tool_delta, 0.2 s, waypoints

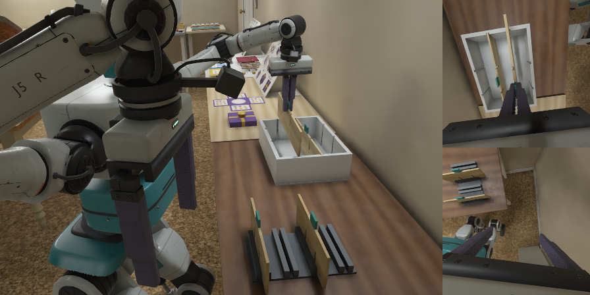R -79 286 333, 0 100 0, -23 0 -97, 128. L 204 396 1068, 0 100 8, -100 0 -6, 5. Base. Camera 592, -2 45 89, 100 5 0

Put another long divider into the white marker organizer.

R500500500 L500500512500500500495 B500500500
